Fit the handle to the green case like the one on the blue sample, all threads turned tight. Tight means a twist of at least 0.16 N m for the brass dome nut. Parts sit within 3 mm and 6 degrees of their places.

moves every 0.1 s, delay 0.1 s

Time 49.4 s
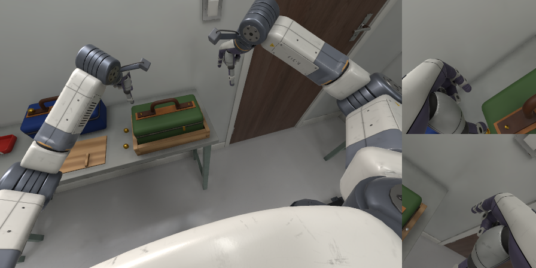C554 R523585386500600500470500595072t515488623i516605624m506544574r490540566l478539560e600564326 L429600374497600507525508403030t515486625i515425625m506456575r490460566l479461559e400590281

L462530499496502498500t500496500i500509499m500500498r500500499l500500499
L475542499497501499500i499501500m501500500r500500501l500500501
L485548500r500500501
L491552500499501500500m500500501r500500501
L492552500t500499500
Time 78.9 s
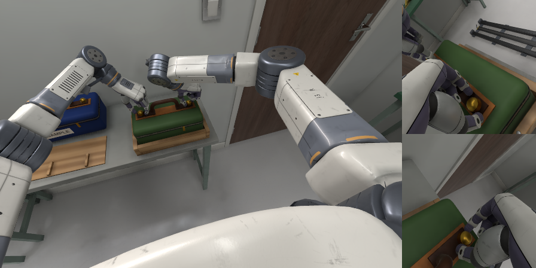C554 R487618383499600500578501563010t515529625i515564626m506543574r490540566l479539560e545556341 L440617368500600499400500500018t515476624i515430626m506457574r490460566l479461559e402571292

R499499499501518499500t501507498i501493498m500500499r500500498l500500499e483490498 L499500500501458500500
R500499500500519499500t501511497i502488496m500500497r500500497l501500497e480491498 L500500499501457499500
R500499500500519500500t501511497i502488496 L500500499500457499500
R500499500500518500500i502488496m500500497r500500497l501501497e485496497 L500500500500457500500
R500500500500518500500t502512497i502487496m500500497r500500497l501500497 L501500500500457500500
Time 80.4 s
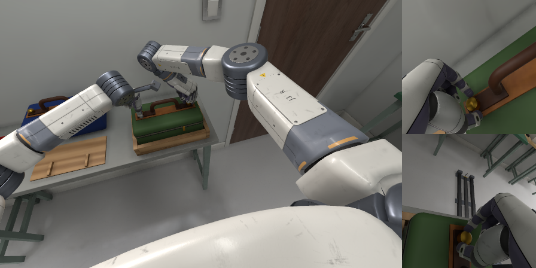C554 R487617383500600500600500496009t515530624i515563626m507544566r490541558l478540553e527553338 L440617368500600500524500403011t516472625i515435626m506457574r490460566l479461559e390577281

R500500500500460500500t499495500i500505500 L500500499500537500500t500498499i500503499e483491487
R500500500500454500500t500494500i500506500m500499503r500500502l500500502 L499500500500543500500t500494498i501507498m500500499r500500498l500499499
R501500500500453500500m500498504r500499504l500499504 L499500500500544500500t501490497i502512496m500500497r500500497l501500497
R501500500500453500500t501498500i500502500m500498504r500499504 L500500500500544499500t501489497i502512496
R500500499499453500500m500501505r500500504l501500504 L500499500500544499500m500500497r500500497l501499497
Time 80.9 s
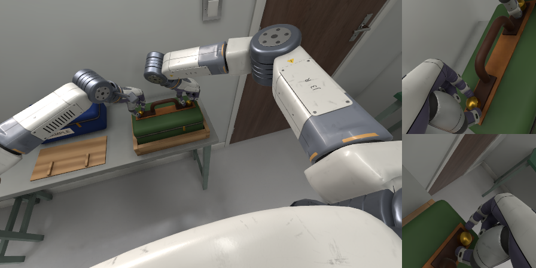C554 R487617383500600501572499570018t515524624i515570626m507542570r490540562l478539557e545544342 L440617368500600500453500412007t516469624i516437625m506457572r490460564l479461557e385573277

R500500499499454500500r500501503l501500502 L500499500500543499500i501512496m500500497r500500497l501500497
R500500500500454501500m500501502r500500502 L500499500500543500500m500500497
R501500500500454501500m499501502r500500502l500500501 L500499500500544500500t500490497m500500497r500500497l500500498
R501500500500454501500 L500499500500544500500t500492498i502510497m500500497l500500498
R500500500500453500500 L500500500500544500500t499496499i501506499m500500497r499500497l500499498
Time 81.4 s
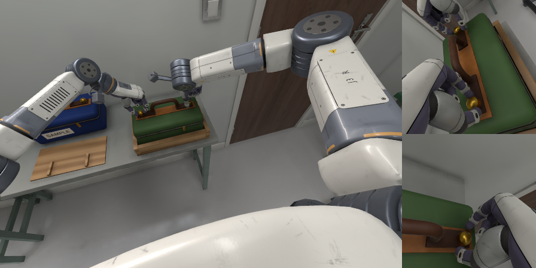C554 R487617383500600500495500600018t515524624i515570626m506544574r490540566l479539559e566540341 L440617368500600500404500472007t516469624i515437625m506456568r491460560l479461553e395573286

R500500500500456500500 L500499500500541500500t499497499i501505499m500500497r499499498l500499499
R500499501500466501500 L500499500500532500500m500499498
R501500501500477501500e514497496 L500499500500522500500t499495499i501506498r500498500l500499500
R500500501500488501500 L500500499500512500500t500492498i501507498r500498499
Lt499494499i500505499m500500499
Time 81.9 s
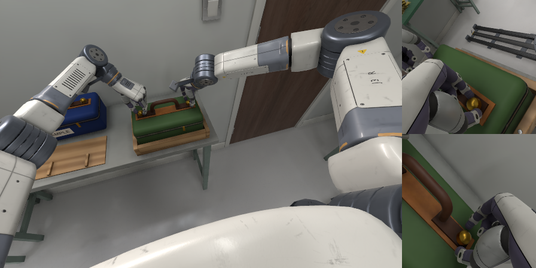C554 R487617383500600501443499582019t515524624i516570626m506544574r490540566l479539559e576539338 L440617368501600500402501522009t516470624i516438625m506455565r490458558l479459552e409568297

Lt499494499i500503500m500500501
Li500504499r500500501
R501500500500502500500t500505500i500494500 L500500500500499500500t500496499i501503499m500500501
R500500499499508499500 L500500501500493500500t500499499i500501499r499500500
R499500499499516500500i500494500 L499500500500485500500t500501500i500499500m500500499r500500499
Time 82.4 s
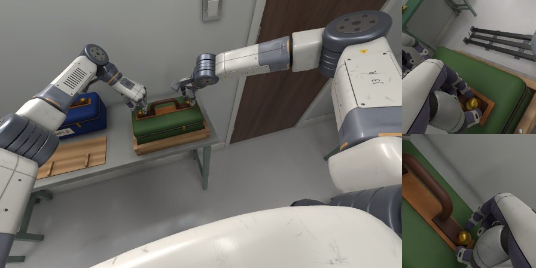C554 R487617383500600500447500585013t515527624i516566626m506544574r490540566l479539559e575539339 L440617368501600499402501519009t516471624i516437625m507456565r490458558l479459552e408569297

R498500499500529500500t500504500i500495500 L498500500500473501500t500503500i500497500e468509477
R499500499500540500500t500504500 L499500500500462501500t500505500i500495500
R499500499500546499500t500500499i500497499 L499501499500457500500t500504500
R500500500500547499500t501504499i501492498m500500499r500500499l500500499 L499500500501457499500e467506471
R500500500501547499500t501508498i502487496m500500497r500500497l500500497 L500500500501457499500i500498500m500501504r500500503l500501503
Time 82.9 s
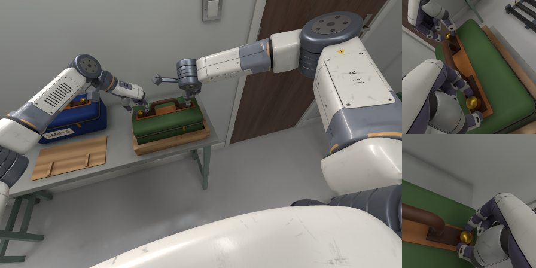C554 R487617383499600500514500599009t515530624i516563626m506544574r490540566l479539559e562541341 L439617368500600500411500455016t515475624i515432625m507456564r490458557l479459552e391573283

R500500500500547499500t501511497i502486495l501500497 L501500499501457500500m500500506r500501504l500501504
R500500499500547500500t501511497i501488496m500500497r500500497 L501500499500457500500m500500506r500501503l500501503
R500500499500546500500t501513497i501487496m500500497r500500497l501501497 L501499500500457499500m500500506r500500502l500500502
R500500499500547499500t502512497m500500497 L501500500500456499500m500501504r500500502l500500502
R500500499500546499500m500500497r499500497 L500500500500457500500m500500502
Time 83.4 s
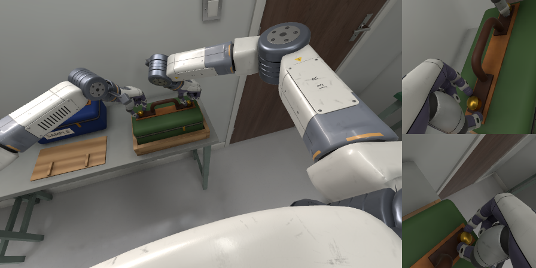C554 R487617383500600501584500554008t515531624i515562625m506544570r491540561l479540555e541547341 L440617368500600500468500405017t515475624i515431625m507457573r490459562l478460556e384573277

R499500499500547500500t501508498i501491497m500500497r499500497l500500498 L500500500500456500500m500500502r500500502
R499500499500544500500t501509498i502489497m500500497l500500498 L500500501500458500500r500500502l501500502
R499500499500534500500t501510497i502488496m500500497r500501497 L500499501500467500500e515502514
R499500499500522500500t501508498i502490497r500501499 L500499500500479501500t500496500i500504500r500501502l501501502
R499500499500504500500t500503499i500497499m500500501r500500501 L500500500500496501500r500501502
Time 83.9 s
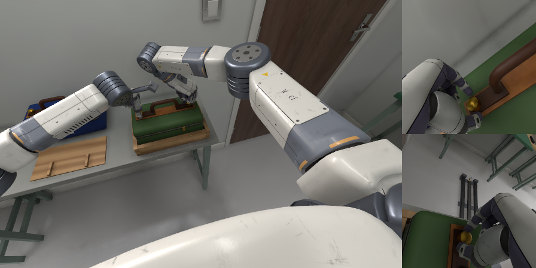C554 R487618383500600500599500488008t515531624i516562626m506544565r490541558l479540552e526554337 L440617368500600500531500405016t515475624i515431625m507457574r490459565l479460559e390575282

R499500500500487500500t500499500i499501500l500500501 L500500499500511500500t500496500
R499500500500470500500t500496500i499503500 L499500499500526500500t500496500i500504500
R500500500500459501500t500494500i500504500 L499500499500537500500i500504500
R501500500500454501500t500494500i500506499m500500502r500500502l500499503 L499500500500542500500t500497500i500504500
R501499501500454500500t500497500r500499503l500499504 L500500501500543500500t500498499i500503499m500500499r500500499l500500499
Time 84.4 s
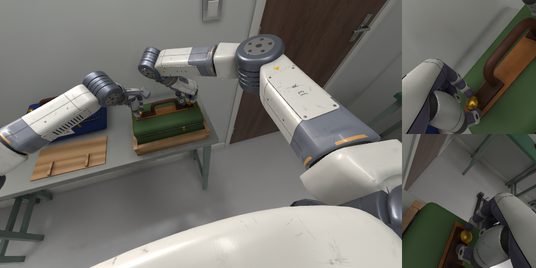C554 R487618383500600500591500541016t515525624i515568626m506544567r490540559l478540554e538548341 L440618368500600500482500402009t516470624i515435626m507457574r490460566l479461560e385573278

R500500501500454500500i500503500m500500502r500498503 L500500501500543499500t500493498i501508498m500500497r500500497l500500498
R500500500500453500500i500500501m500500502r500500502l501500503 L500499500500544499500t501489496i502511496l501500497
R500500500500453500500i500499500m500500502r500500502 L500499500500544500500t500489497m500500497r500500497
R501500500500454500500m500500502l501500502 L500499500500544500500t500489497i502512496m500500497r500500497l501499497
R501500500499454500500m500500502r500500502 L500499500500544499500m500500497r500500497
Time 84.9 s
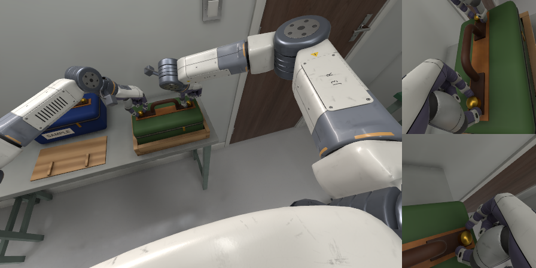C554 R487618383500600500528500596018t515524624i515570625m506544571r490539564l479539558e557542342 L440618368500600500418500443007t516468624i516436625m507457571r490460562l479461557e389573281

R501499500499454501500m500500502 L500499500500543499500m500500497r500500497l500500498
R500500500500454501500m500500502l500500501 L500499500501543500500m500500497r500500497l500500498
R501500500500456501500m500500502r500501501e532495493 L501499500501542500500
R501500501500465501500r500501501 L501499500500533500500m500500497r500499497l500499498
R500499502500477501500m500500502 L500499499500522501500
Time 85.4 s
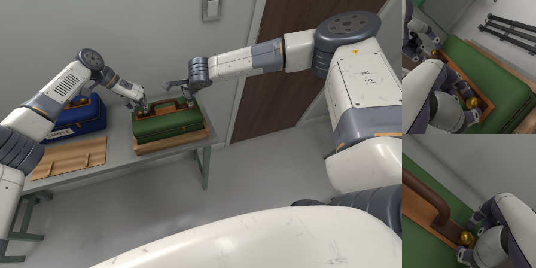C554 R487617382500600500452500588018t515524624i515570625m506544573r490540565l479539560e574539339 L440617368501600500401501513007t516469624i516437625m507456566r491460558l479460553e406569295

R500500501500489500500 L500499499500511501500t500488497m500500497l500499498
R500499500m500500501
Lm500499498r499499499l500499499
hold
R500500500500501500500t500504500i500496500 L500499500500499500500t501491498i501508498
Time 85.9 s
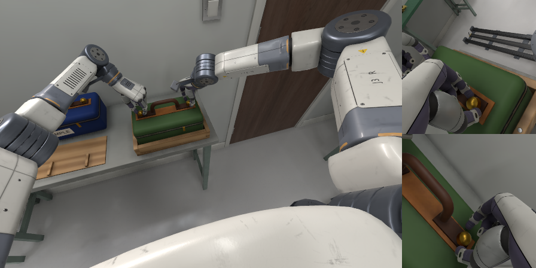C554 R487617383500600500443500582018t515524624i515570625m506544574r490540566l479539560e576539338 L440617368500600500403500522007t515469624i516437625m507456563r490458556l478459551e409568297

R500500499500507500500 L500499500500493500500t500497499i500503499r501500500
R500500499500516500500i500496500 L500499499500485500500t500501500i500499500m500501501l500501500e479504488
R500500499500530500500t500503500i500496500 L499499499500473500500t500503500i500497500
R500500499500541500500t500503500i500496500 L499500500500463500500t500504500i500495500r500501500
R499500499500546500500t500503500i500496500 L499500500501458500500
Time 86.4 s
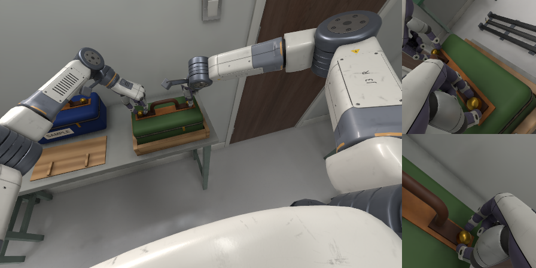C554 R487617383499600500480500598011t515529624i515565625m506544574r490540566l479539560e569540340 L439617368500600499401500486012t515472624i516434625m507456564r491459556l478460551e397571290

R499500500500547500500i500497499m500500499 L500500499501456500500t500504500i500498500m500500502r499501502l501500502e466504471
R500500500500547499500t501506498i501493498m500500497r500500498l500500498 L500500499500456499500m500500506r500502503l501502503
R500500500500547499500t502511496i502489496r500500497l501500497 L500500500500457499500i500499501r500500506l501501505
R500500500500546499500t502511497m500500497 L501500500500458500500m499500506r500500504l500501503
R500500500500545499500t501512497i501489497m500500497r500500497l501501497 L501500500500458500500m499500505l500500502
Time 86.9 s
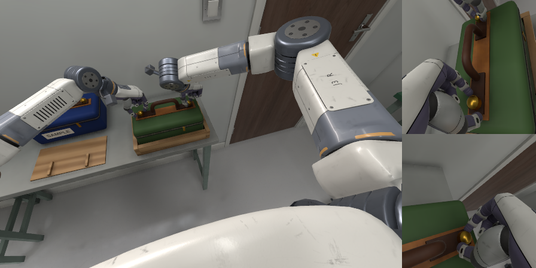C554 R487617383499600500561500580008t515531624i516562625m506544571r490540563l479539557e549544342 L439617368500600500440500420017t515476624i515431626m507457570r491460562l479461556e385571278

R500499500500545500500t502512497m500500497r500500497 L501500500500458499500m500501503r499500502l500500502
R499499500500546500500m500500497l500500498 L500500500500457499500m500500502
R500500500500547499500m500500497r500500497l500500498 L500500500500457500500m500499502r500500502
R500500500500545499500 L500500501500458501500r500500502l500500502e515502515
R500500499500536500500t502511497m500500497r500501497l500501498 L501499501500465501500r500500502
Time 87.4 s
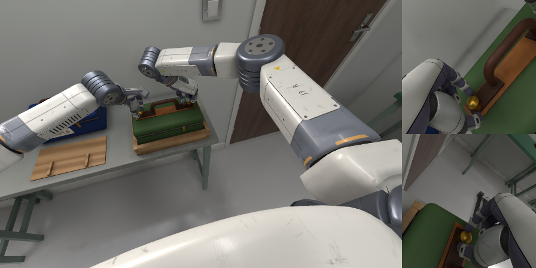C554 R487617383500600500600500508007t515531624i515563625m507544567r490540559l479540554e530552339 L440617368500600500513500401017t515476624i516431626m506456574r490460564l479461558e387572280

R500499499500524500500t501509498i501491498 L500499501500477500500t501495500i500506500r500500502
R500499499500506500500t500503499i500496499m500500499r499500500l501500500 L500500500500494500500
R500500500500489500500t499499500i500501500m500500502r500499502l500499501 L499500499500509500500t500495500i500507500
R500500500500472500500t499497500i500503500 L499500499500525500500t500496500
R500500500500460500500t499495500i500504500 L500500499500537500500t500497499i500506498m500500499
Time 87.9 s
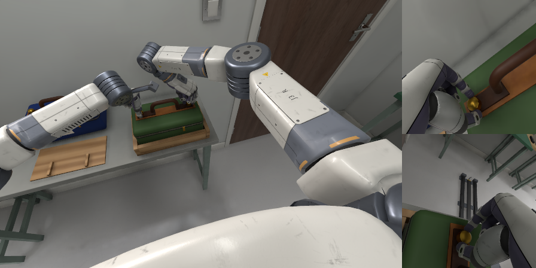C554 R487617383500600500600500507010t515530624i515565625m507544567r490540559l478539554e530552339 L440617368500600500515500401010t515471625i515436626m506456574r490460566l478461559e388572281

R500500500500454500500t500496500i500503500 L500500500500543500500t500493498i501510497m500500497r500499498l501499498e486490489
R500499500500454500500 L500500500500543500500t501490497i502514495r500500497
R501499500500454501500i500501500m500500502r500500502l501500502 L500499500500543499500m500500497l501500497
R501500500500455501500t500499500i500501500r500501504l501499502 L500499499500542499500t500489497i502514496m500500497r500500497l500500498
R500500500500456500500i500501500m500501503l501499502 L500499499500542499500m500500497r500500497l500500498
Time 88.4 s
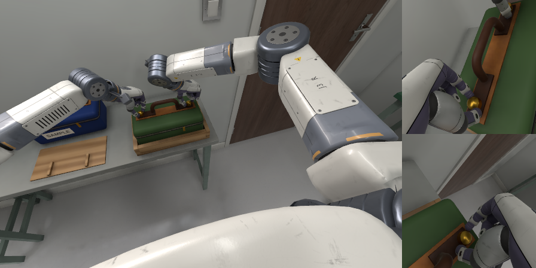C554 R487617383500600500561500579015t515526624i515568625m507544569r491540561l479539555e548544342 L439617368500600500442500419007t516469624i515438625m506456571r490460563l479461556e384569278

R500500500500455500500i500501500m500500502r499501503l500500502 L500499500500543500500m500500497r500500497l500500498
R500500500500454500500t500499501m500500502r499500502l500500502 L500499500500544499500m500500497r500500497l501499498
R501500500500453500500m499500502r500500502 L500499500500544499500
R501500500499453501500t500499500m499500502r500500502l500500502 L500500500501544500500m500500497r500499497l500499498
R501500500499454501500m500500502e534496493 L500499500501543500500
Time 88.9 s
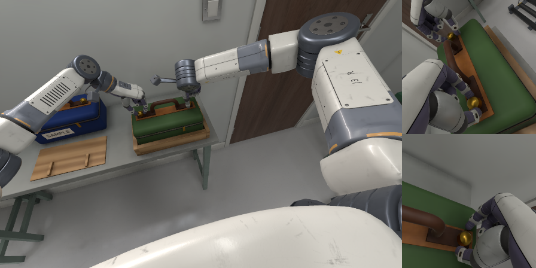C554 R487618382500600500481500598018t515524625i515570626m506544572r490540565l479538558e569541340 L440617368501600500401500484007t516469624i515438626m506456567r490460559l479459553e396570289

R500499500500463501500m500500502 L500499500500535500500t499490497i502513496m500500497l500500498
R500499501501475501500 L500499500500524500500
R500500501500487501500 L499499499500513501500t499491497i502512496m500499498r499499499l500499499
R500500500500495500500m500500501 L499499499500505501500
Ll500499499
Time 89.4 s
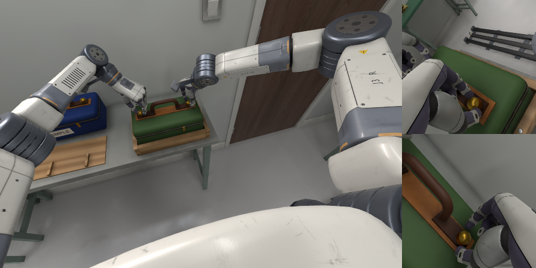C554 R487617383500600500443500582018t515524624i515570626m506544574r490541566l479539559e576540338 L440617368501600500403501523008t515470624i515438626m507455563r490459557l478458551e409567297

Lt500489497r500499499
Li502513496
Lr500498499
R500500500500503500500t500504500i500495500 L499499500500497500500t500493499i501508498r500499500
R499500499500510500500 L499499499500491500500t500499500i500501500r500501500
R499500499500521500500t500504500i500494500 L499499499500481500500t500502500i500498500e475505485
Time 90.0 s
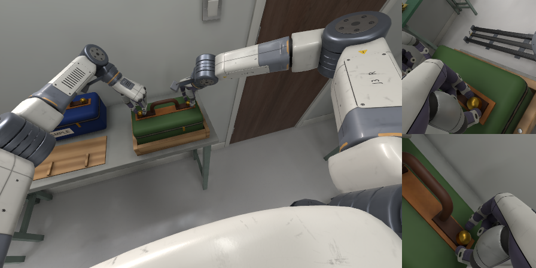C554 R487617382500600500448500585014t515527624i515566626m506544574r490541566l479539559e575540339 L439617368500600500401500517009t515470624i515437626m507455563r490457556l478458551e406568296

R499500499500533500500t500504500i500495500 L499500499500469500500t500504500i500497500
R499499500500543500500 L499500499500461500500t501506499i500493499m500500502r500500502l500501501
R499499500500547500500t500504500i500499499e464499506 L499501499501457500500t501505500m500499504r500500504l500501503
R500500500500547500500t500502499i500494498 L500501500501457499500t500502500i500495499m500501505r500499505l501503504
R500500500500547499500t501507498i501490497m500500498r500500498l500501499 L501500500500457499500t500501501i500499500m500500506r500501506l501502505e475496477
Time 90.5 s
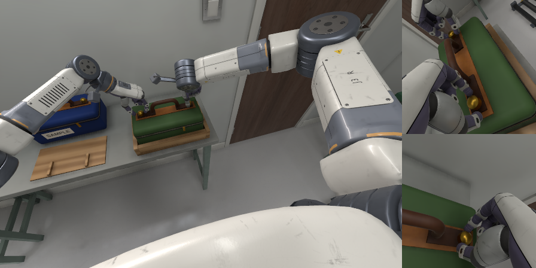C554 R487617383499600500520500598009t514530624i515564625m506544574r490540566l479539559e560541342 L439617368500600500413500451019t515476624i515430625m507454567r490458560l478460553e389571282

R500500500500546499500t502511496i502486496m500500497r500500497l501500497 L501500500500457499500i500501500m500501505r500500504l500501503
R500500499500546499500t502512497m500500497l501501497 L501500499500457500500m500501505l500500503e488498488
R500500499500545499500m500500497r500500497 L501500499500459500500m500500502r500500502l500500503e496506493
R499499499499546500500m500500497r500500497l501501498 L501499500500458500500m500500502l501500502
R500500499499547500500m500500497l500500498 L500500501500456500500m500500502l500500502
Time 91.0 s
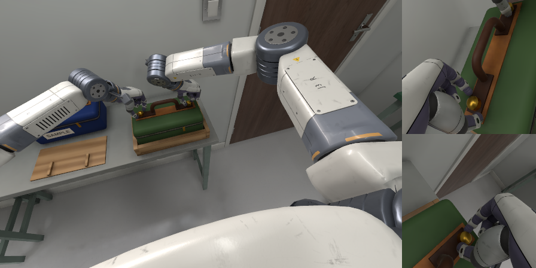C554 R487618383500600501586500551008t515531624i515562625m506544570r490541562l479540556e540547341 L440617367500600500471500404018t515476625i515430625m507456573r490459565l479461559e384571277

R499500499500547500500m500500497r500500497l500500498 L500500501501456500500m500501501r500501501
R499499499500543500500 L500500500501459500500m500501501l500500501
R499500499500533500500m500500497r500501497l500501498 L500499500500468500500r500501501
R499500499500519500500t501507498i501492498m500500499r500500499l500500499 L500500500500482500500t500494500i500504500
R500499500500501500500t500502500i500498500m500500501r500500501l500500501 L499500500500499500500
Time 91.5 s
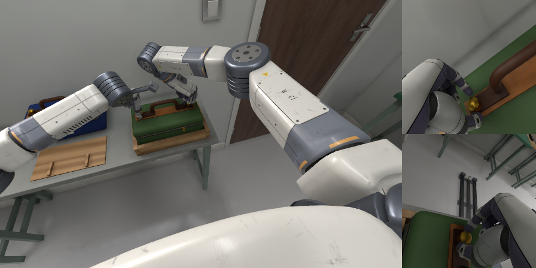C554 R487618382500600500599500488008t515531624i515562625m506545566r490541558l478540553e526554337 L440617367500600501531501405016t515475625i515431625m507457574r490460566l478461560e390574282

R499499500500484500500t500498500i500502500 L499501499499514501500t500494500i500504500
R500500500500468500500t500496500i500503500 L500500499499529501500t500496500i500504500e487494490
R500500500500458500500t500494500i500505500m500500501r500500501 L500500500500539500500t500500499i500504500
R501500501500454500500i500505499m500500502r500500502l501499502 L499500501500542499500t500499499i500503500
R500500500500453500500r500501503l501499503 L499500501500544499500t500494499i500504499m499500499r500500499l500500499
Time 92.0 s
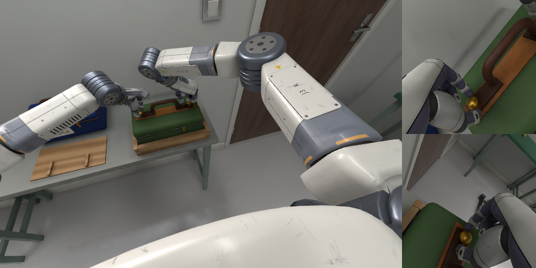C554 R487617383500600500590500544016t515525624i515568626m507544568r490540561l479540555e538548341 L440617367500600500480500402009t515470624i515436626m507457574r490460566l479461560e385572277

R500500500500454500500i500501500m500500502r500501503l501499503 L500499500500544499500t500489497i501508497m500500497r500500497l501500497
R500500500500454500500m500500502r500500502l500500502 L500499500500543500500t501486496i502512496
R501500500499454500500m500500502r500500502l500500502 L500499501501543500500t500488496m500500497r500500497
R501500500499454500500m500500502 L500499501501543499500m500500497r500500497l501500497
R501500500500453501500m500500502r500500502l500500502 L501499500500544499500m500500497
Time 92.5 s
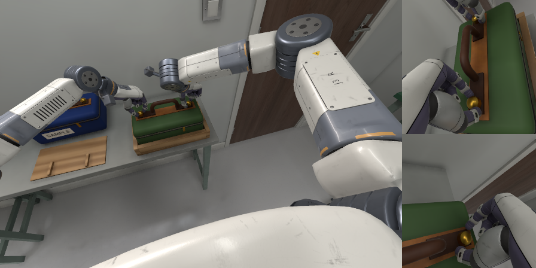C554 R487617382500600500525500597018t515524624i515569626m507544571r490541565l479539559e558541342 L439617368500600500416500445007t516468624i515436625m507456570r490460562l479461556e388572281

R501500500500454501500r500499501 L501499500500544500500m500500497r500500497
R501500500500454500500m500500502 L501499500500544500500m500500497r500500497l500500498
R500500501500457500500 L501499500500541500500
R500499501500467501500m500499501 L501499500500531500500m500500497r500499498l500499498
R501499501500479501500 L501499500500520501500
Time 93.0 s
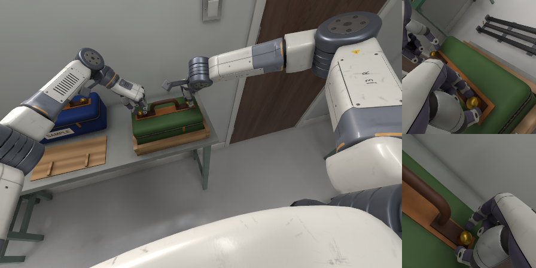C554 R487617382500600500450500587018t515524624i515569626m507544574r490540566l479539560e574540339 L440617367501600500401501514007t516468624i515437625m507456566r491460558l479461553e405569295

R501500501500490501500 L500498499500510501500
R500500500 Lt501487497m500499498r499499499l500499499
hold
L500499500
Lt500488496m500499499r500499499l500499499
R500500500500503500500t500504500i500494500 L500499500500498500500t500492498i501508498e496497498
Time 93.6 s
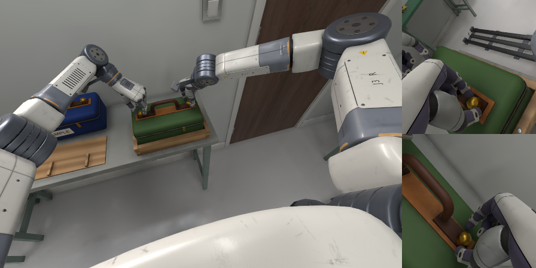C554 R487617382499600500443499582017t515524624i515569626m507543574r490540566l479539560e576540338 L440617367501600500403501523007t516468624i515437625m507455563r490459557l479459552e409568297

R500500500499509500500 L500499499500492500500t500498500i500502500m500501500l500501500
R500500499499519500500t500504500i500494500 L500499499500483500500t500501500i500498500m500501501r500501501l500501501
R500500499500532499500t500504500i500496500e479499505 L500500499500470500500t500503500i500496500
R500500499501542499500t500504500i500499499 L499500499500461500500t501504500i500495500
R499499499501546500500t500504500 L499500499500458500500i500497500
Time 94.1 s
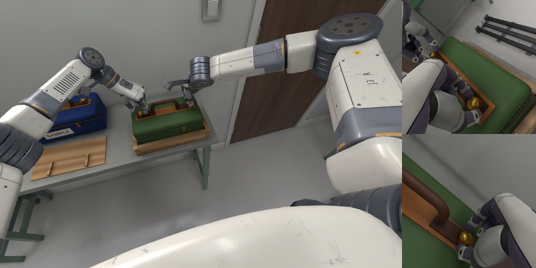C554 R487617382500600499475500597010t515529624i515564626m507543574r490540566l479539560e568540340 L440617367500600500401500490011t515471625i515434625m507456564r490459557l478460552e396571288

R500500500500547500500t500503499i501493498l500500499 L500500500500457500500t500504500m500500502r500500502l501500501e469502472
R500500500500547499500t501507498i502488497m500500497r500500498l500500498 L501500500501457500500m500501506r500502503l500500503
R500500500500547499500t502511497i502484496r500500497l501500497 L501500500501457500500i500499500m500501507r500501506l500501503
R500500499500546499500t502511497i502486496m500500497 L500500499500457499500m500500506
R500500499500545500500t502512496m500500497r500500497l501501497 L500500499500458499500m500500502l501502503
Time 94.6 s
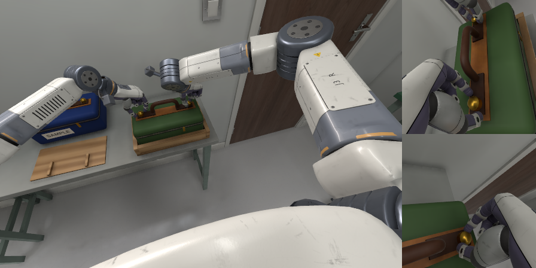C554 R487617382499600501557500582008t515530624i516561625m507543571r490540563l479539557e548545342 L440617367499600500437500423016t515475625i515431625m507457570r490461562l478460555e384570277

R499500499500545500500m500500497r500500497 L500500500500458499500m499500502r500500502l501501503
R499500499499546500500m500500497l500500498 L501500501500457500500m499500502r500500502
R499500499499546500500t502511497m500500497r500500497l500500498 L501500501500457500500l500500502e511501512
R499500499500543500500 L500500500500459500500m500500502r500499501
R499500499500534500500m500500497r500501497l500501498e471506493 L499499500500467500500
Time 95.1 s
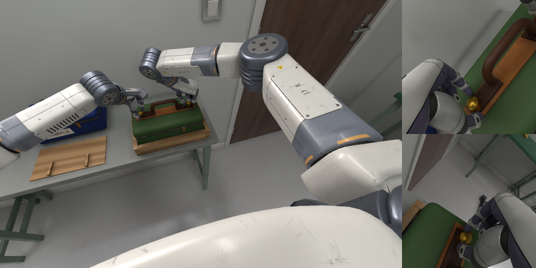C554 R487617382500600500599500513008t515530624i516562625m507543567r491540560l479540554e530552339 L440617367500600500508500400017t515475625i515430625m506457573r490460565l479462558e387570280

R499500499500521500500t501508498i501491497m500500498r500500499l500500499 L500499500500480500500t500494500i500504500l500499501
R499499500500503500500t500502499i500497499m500500501r500500501l500500501 L499500500500497501500
R499500500499486500500t500499500i500501500 L500501500500513501500t500494500i500504500
R499500500500469500500t500497500i500503500e521485507 L499500500500528500500t500499500i500504500
R499500500500458501500t499494500i500506500m500500501 L499500500500538500500i500504500
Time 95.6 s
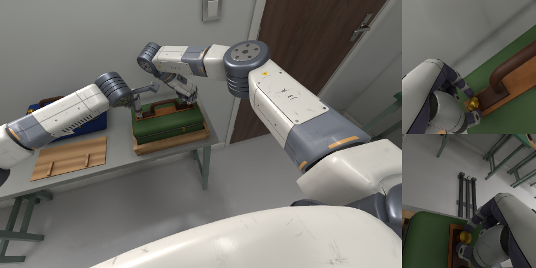C554 R487618382501600500600499502009t516529624i516564626m507543567r491540559l479540554e530550339 L440618367500600500519500402010t516471625i516434625m506457574r490460566l478461560e387571280

R500499500500454501500i500506499m500500502r500500502l500500502 L499499500500543500500t500498499i499500500
R501500501500454500500t500497500i500505499l500500503 L500499500500544499500t500492498i500505498m500499499l501500499
R501500501500454500500i499502500m499500506l500500503 L500499500500543499500t500488497i501510497m500500497r500500497l501500497
R500500500500455500500t500500501i499500501r500500502 L500500501500541499500t500486496i502513496
R500500500500455500500l500500502 L500499501500542500500m500500497r500500497
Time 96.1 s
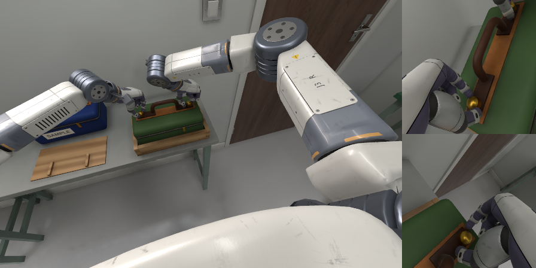C554 R487618382500600500565500576018t515524624i515571625m506543571r491540561l478540557e548541342 L440618367500600500445500416007t516468624i515436625m506456572r490460564l479461558e384569278

R501500500500454500500m500501502r499500502 L500499500500543500500m500500497r500500497l500500498
R501500500499454500500r499500502 L500500500501544500500m500500497l500500498
R501500500499455500500m500500501r500500502 L501499500501543500500m500500497r500500497l500500498
R500500500500454501500r500500502l501499501 L501499500500543500500m500500497r500500497l501499498
R500500501500456501500r500500502e533496493 L501499500500542500500
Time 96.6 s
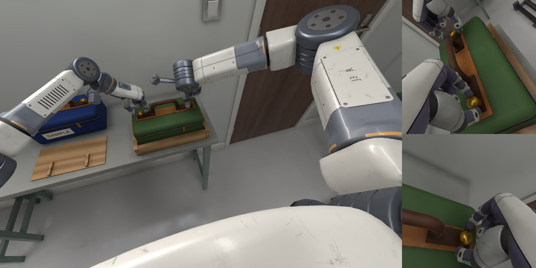C554 R487618382501600500486500599018t515524625i515570626m506543574r490540565l478540559e569538340 L440618367500600500402500479007t516468624i515436625m506456568r490460560l479460555e397570289

R501500501500466501500 L501499500500533500500m500500497r500499497l500499498
R500499501500477501500 L501499500500522500500
R500499501500488501500 L500499499500511500500
L500499499500504501500i502511497m500499498r499499499l500499499
R501500500500500500500
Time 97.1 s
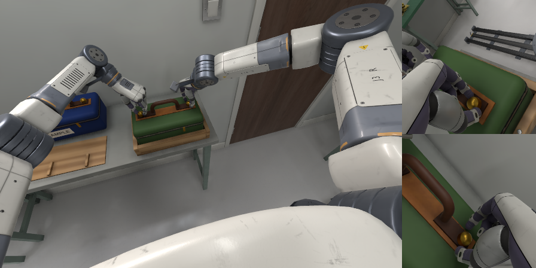C554 R487617382499600500443500582018t515524625i515570626m506543574r490540566l479539560e575537338 L440617367501600500402501522007t515468624i515436625m506456564r491459557l479459552e408567297

hold
R500500499500502500500t500506500i500493500 L500499500500499500500t501490498i501508498r500499499
R500500499500508500500 L500499500500493500500t500497499i500503499r501500500
R501500499500516500500t500506500i500492500 L501500499500485500500t500501500i500499500m500500501e480503488
R501500499500529500500t500502499i500496499 L500500499500473500500t500503500i500497500r500501500
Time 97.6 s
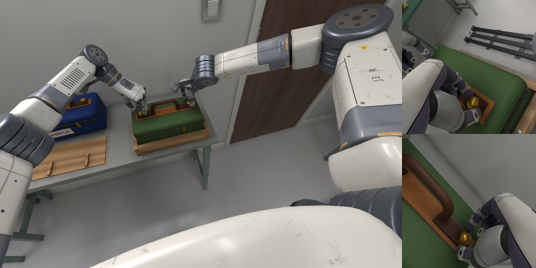C554 R487617382499600500449500586011t515528625i515565626m506543574r490540566l479539560e574537339 L440617367500600500401500516008t515469625i515436625m506455563r490458556l478458552e404568295

R500500500500541500500t501506498i501492497m500500499r500501499l500500499 L499500499500462500500t500504500i500495500
R499500499500546500500t501511497i502488496m500500497r500500497l500500497 L499500499500457500500
R499499499500547499500t501511497l501500497e459501505 L499500500501457500500t501504500i500498500m500501502r500500502l500501501e467501472
R499499499500547499500t502511497i502489497m500500497r500500497 L500500500501457500500m500501505r500501502
R499499500500547499500i502488496m500500497r500500497l501501497 L501499499500457499500m500500506r500501506l500502505
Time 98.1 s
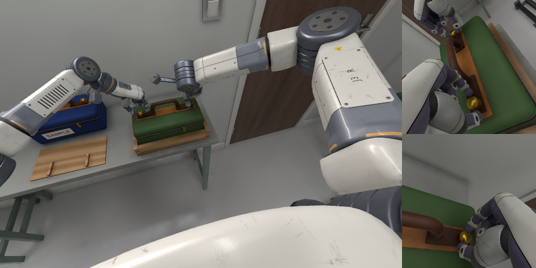C554 R488617382499600500522500598007t514531624i516562625m506543572r490540563l479539557e557539341 L440617367499600500414499449016t515474625i515432625m506456565r490459557l478459552e387569281

R500499500500547500500m500500497 L501500499500457499500t500501500i500499500m500500506r500501504e487499486
R500499500500546500500t503511497m500500497r500500497 L500500500500458500500m500500505e494504491
R499499500500546499500m500500497r500500497l500500498 L500500500500458500500m500501504r500500502
R499499500500546499500i501489497m500500497l500500498 L500500500500456500500m500500502r500500502l501500502
R499499500500546500500 L500500501500456500500m500500502
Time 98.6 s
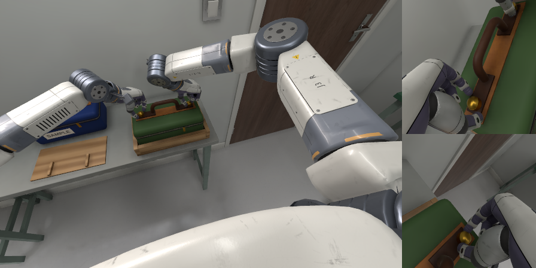C554 R487618382500600501588500548007t514530624i516562625m506544567r490540559l479540554e537546341 L440617367500600500474500403017t515476625i515430625m507457573r490460562l478461557e384570277

R499499499500546500500m500500497r500501498l500501498 L500500501501457500500r500500502
R500499499500536500500 L500500501501466500500r500500502l500500502
R500499499500524500500t503509498i502491497 L500500500500477500500t500495500i500503500r500500502
R500499500500506500500t501503499i501496499m500500501r500500501l500500501 L500500500499494501500
R500499500500489500500t500499500i500501500m500500502r500499501l500499501 L500500499499510501500t500495500i500504500
